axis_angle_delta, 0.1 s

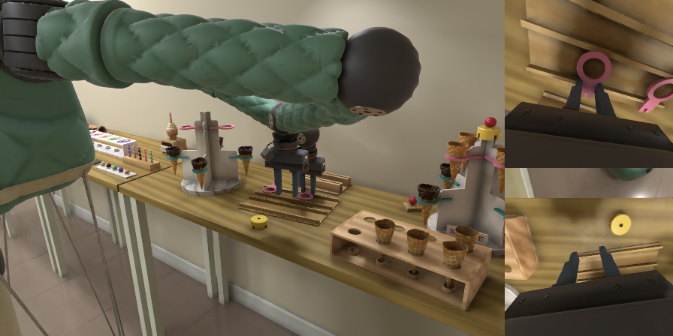R 608 -312 123, 1 0 -100, -35 94 0, 39. L 819 -213 32, 13 5 -99, -37 93 0, 24. Base. Camera -132 -1004 555, 63 71 -33, 74 -67 -4

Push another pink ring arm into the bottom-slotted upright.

right position: 0.0 0.0 0.0
left position: 0.0 0.1 0.7; gripper: 0.0
base: 0.0 0.0 0.0
